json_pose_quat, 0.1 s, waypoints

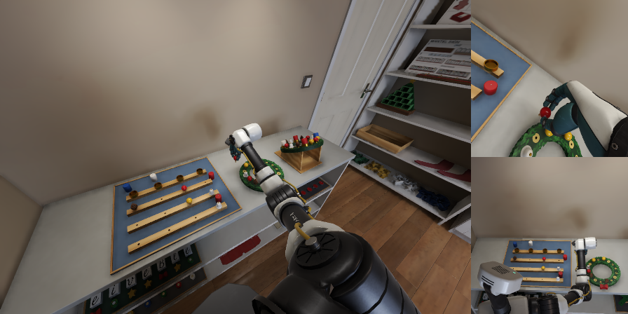R 565 -515 940, 0 1 -100, 97 -23 0, 19, tips 15 27 124, 24 62 125, 6 62 125, -10 42 56, -22 42 51. Base. Camera 71 -63 1473, 58 -53 -63, -66 -75 2
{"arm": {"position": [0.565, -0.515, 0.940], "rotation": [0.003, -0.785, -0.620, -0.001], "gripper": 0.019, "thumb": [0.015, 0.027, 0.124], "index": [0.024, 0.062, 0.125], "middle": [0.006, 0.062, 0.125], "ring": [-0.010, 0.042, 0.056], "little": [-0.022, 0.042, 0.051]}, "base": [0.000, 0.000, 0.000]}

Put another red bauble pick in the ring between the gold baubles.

{"arm": {"position": [0.549, -0.605, 0.929], "rotation": [-0.001, -0.828, -0.560, -0.002], "gripper": 0.005, "thumb": [0.017, 0.045, 0.119], "index": [0.022, 0.052, 0.123], "middle": [0.005, 0.055, 0.122], "ring": [-0.011, 0.042, 0.056], "little": [-0.021, 0.042, 0.051]}}
